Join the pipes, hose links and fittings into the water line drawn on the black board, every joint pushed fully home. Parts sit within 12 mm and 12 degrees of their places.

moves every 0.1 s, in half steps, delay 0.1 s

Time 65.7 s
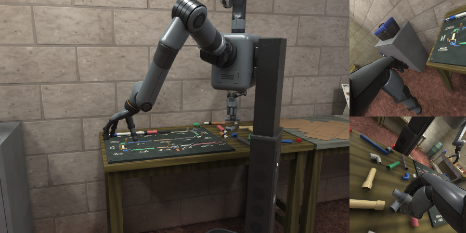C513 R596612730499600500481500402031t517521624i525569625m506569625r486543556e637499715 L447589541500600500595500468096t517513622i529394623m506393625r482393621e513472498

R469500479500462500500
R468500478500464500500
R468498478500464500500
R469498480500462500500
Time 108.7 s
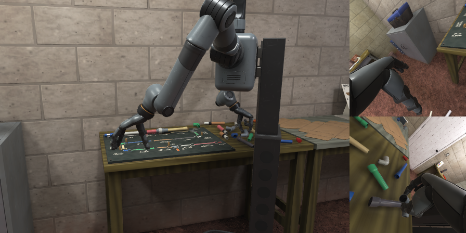C513 R599613657502599483600497491010t517527623i525564624m506544567r487541560e603516725 L461589515500600500599500487096t517513622i529394623m506393625r482393621e535472486

R403502500532480505500
R404502500532480507500
R407502499532480507500e414576467
R409502500531480509500e392554470
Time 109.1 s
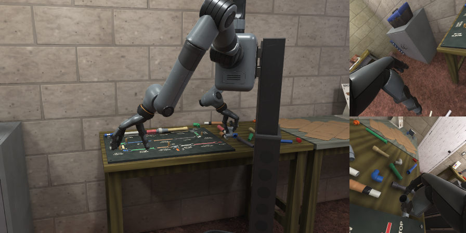C513 R577613658499600507600501506010t517527623i525564624m506544567r487541560e590537720 L461589515500600500599500487096t517513622i529394623m506393625r482393621e535472486

R407502499530480511500e374530472
R406502501530480513500e366510470
R408502502528480512500e370494465
R410502502527480514500e375482458
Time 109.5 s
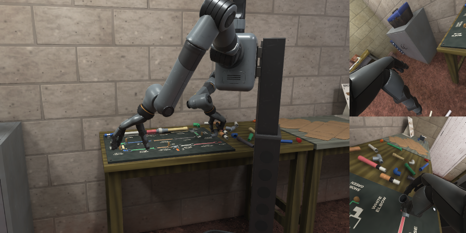C513 R556613658488595528597505522010t517527623i525564624m506544567r487541560e564544714 L461589515500600500599500487096t517513622i529394623m506393625r482393621e534472486

R410502502527482514500e381472452
R410502502526482516500e390464446
R410502502526480518500e399458439
R409502504525480519500e405452433
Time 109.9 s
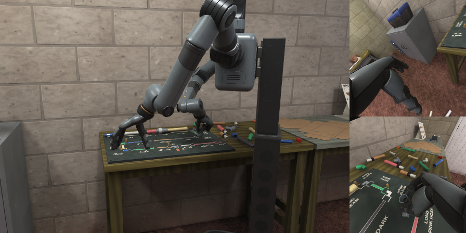C513 R536614659473585545592509537010t517527623i525564624m506544567r487541560e538539703 L461589515500600500599500487096t517513622i529394623m506393625r482393621e535472486

R409502504525480519500e415450428
R409502504523480519500e427452423
R411504505522480521500e438452419
R411504505522480523500e451460417
